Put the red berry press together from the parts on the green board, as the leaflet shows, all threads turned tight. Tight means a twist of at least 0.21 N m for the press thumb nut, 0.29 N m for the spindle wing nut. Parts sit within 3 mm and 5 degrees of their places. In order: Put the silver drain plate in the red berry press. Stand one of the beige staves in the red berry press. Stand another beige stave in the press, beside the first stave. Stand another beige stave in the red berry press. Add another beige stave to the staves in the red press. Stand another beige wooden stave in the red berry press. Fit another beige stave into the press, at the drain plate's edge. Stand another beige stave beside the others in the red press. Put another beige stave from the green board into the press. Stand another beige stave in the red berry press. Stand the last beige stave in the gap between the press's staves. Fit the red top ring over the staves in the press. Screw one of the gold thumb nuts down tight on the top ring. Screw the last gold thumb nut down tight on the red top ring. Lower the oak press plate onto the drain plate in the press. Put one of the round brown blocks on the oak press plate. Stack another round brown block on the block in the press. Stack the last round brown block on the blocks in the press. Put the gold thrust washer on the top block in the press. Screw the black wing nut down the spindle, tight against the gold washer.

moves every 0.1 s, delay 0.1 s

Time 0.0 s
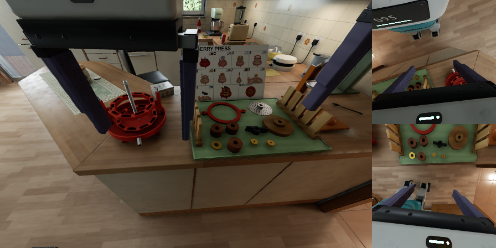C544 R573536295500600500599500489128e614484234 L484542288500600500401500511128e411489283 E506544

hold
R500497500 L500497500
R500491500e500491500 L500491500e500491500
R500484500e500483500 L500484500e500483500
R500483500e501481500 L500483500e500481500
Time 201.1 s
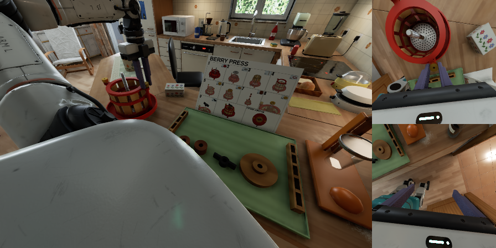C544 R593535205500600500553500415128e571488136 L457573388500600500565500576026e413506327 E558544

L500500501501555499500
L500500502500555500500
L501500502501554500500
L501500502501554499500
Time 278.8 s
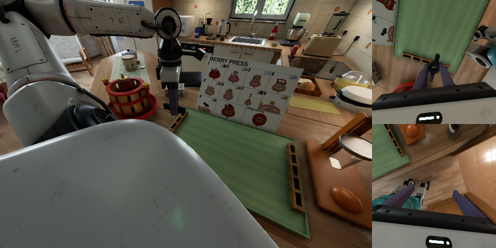C544 R593535205500600500553500415128e571488136 L489578352501600500498500400033e416507331 E558544

L457480531501493501500
L458480531500494501500
L458481531500494501500
L457481531501493502500e498491488
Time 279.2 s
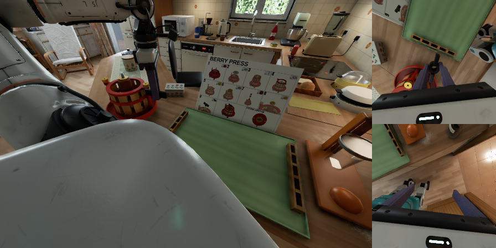C544 R593535205500600500553500415128e571488136 L471570365501600500508500400033e409504321 E558544

L457480531501493502500e501490492
L458479531501494501500e501495497
L458480531501494501500
L458483530500494501500
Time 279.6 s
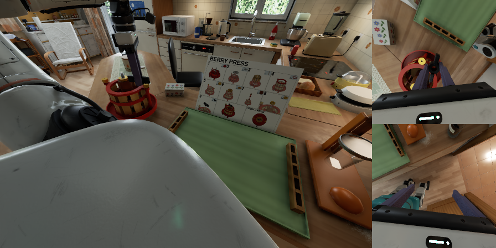C544 R593535205500600500553500415128e571488136 L452562378500600500518500402033e409502317 E558544

L460487529500494501500
L464492527501494501500
L473497521501496501500
L483499513501498501500
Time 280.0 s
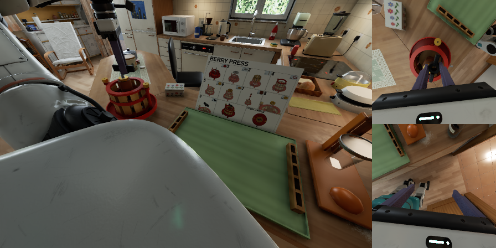C544 R593535205500600500553500415128e571488136 L435556391501600500527500404033e411502321 E558544

L492499506
hold
hold
hold
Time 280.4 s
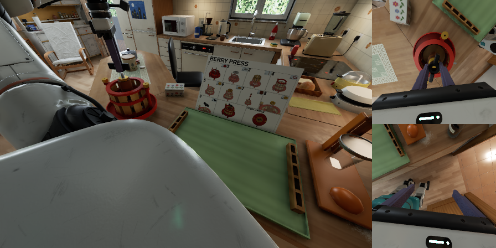C544 R593535205500600500553500415128e571488136 L430556394500600501528501404033e411503323 E558544

hold
L500503500499499500500
L500507500498499501500
L500509500
L500508500
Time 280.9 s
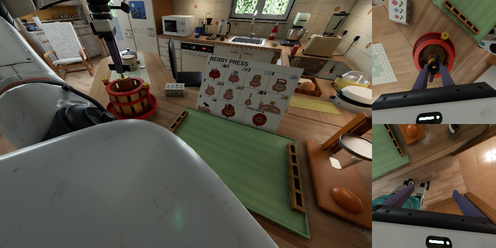C544 R593535205500600500553500415128e571488136 L431558394499600499529499404033e412503323 E558544

L500504499
L500501499
hold
hold
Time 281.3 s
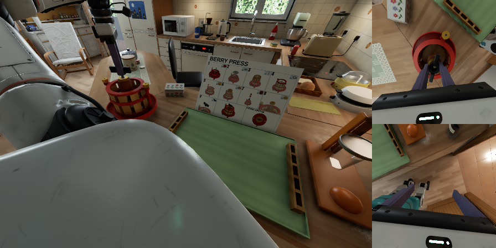C544 R593535205500600500553500415128e571488136 L430560394499600500529500404033e411504323 E558544

L500501499499522499500
L500501499499544499500
L500501499499552499500
L500501499499552499500
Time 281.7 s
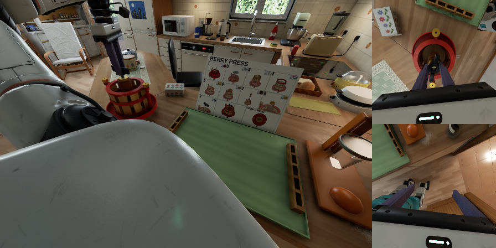C544 R593535205500600500553500415128e571488136 L430560394499600500487500401033e410506323 E558544

L500501499498551499500
L500501499498551499500e501502503
L500501500498552500500
L499502500498549500540
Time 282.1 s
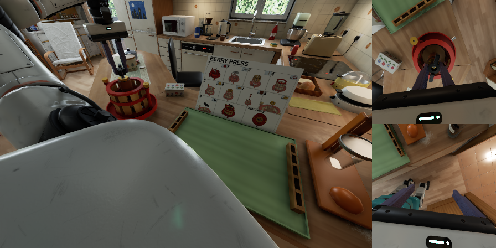C544 R593535205500600500553500415128e571488136 L431560394500600500421500439033e409508324 E558544

L500502500499530500540
L500502500499510501540
L500502500499502501540
L500500500500500500540
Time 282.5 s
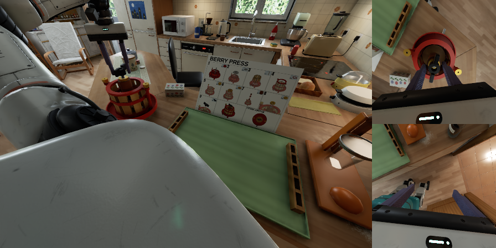C544 R593535205500600500553500415128e571488136 L430561394499600499404499472064e409510325 E558544

L500499500500499500527
hold
hold
hold
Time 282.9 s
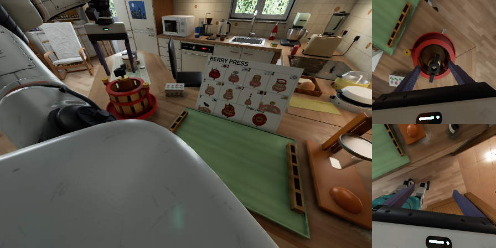C544 R593535205500600500553500415128e571488136 L430561394499600499404499471100e409510325 E558544

hold
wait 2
L494499488500497500500
L489498475500493500500
L488497469500491500500
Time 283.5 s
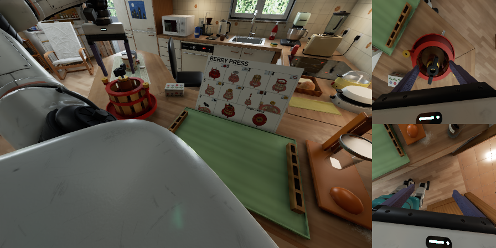C544 R593535205500600500553500415128e570487136 L429560391499600499405499468100e408509323 E558544

L488498470500490500500
L482500475500491500500
L474500480499491499500
L469500491499491499500
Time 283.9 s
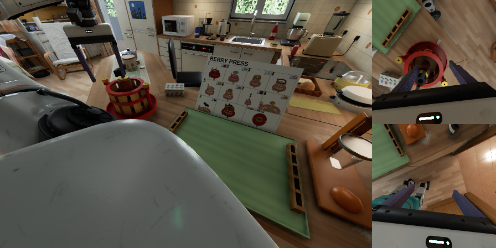C544 R593535205500600500553500415128e571487136 L422560379499600500411499455100e401507310 E558544

L468500504499491500500
L475501517499491501500
L484501526500491501500
L497501530500491501500
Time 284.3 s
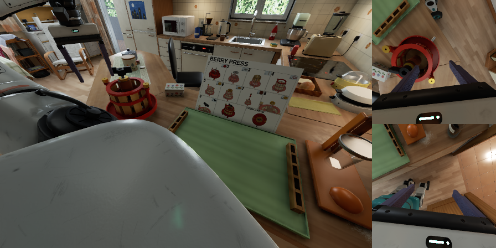C544 R593535205500600500553500415128e571488136 L410560382500600498418499443100e400508309 E558544

L509501531500490501500
L522501525501490500500
L532501517501491500500
L537501504501491500500
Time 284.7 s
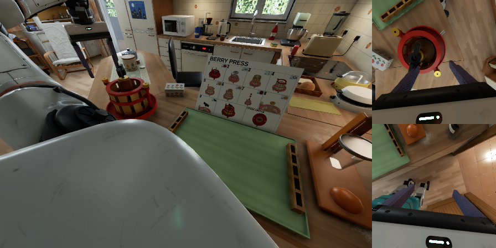C544 R593535205500600500553500415128e571488136 L416560393500600498427499432099e407508321 E558544

L538501491500491500500
L532500478500491500500
L524500469500492500500
L511500464500492499500
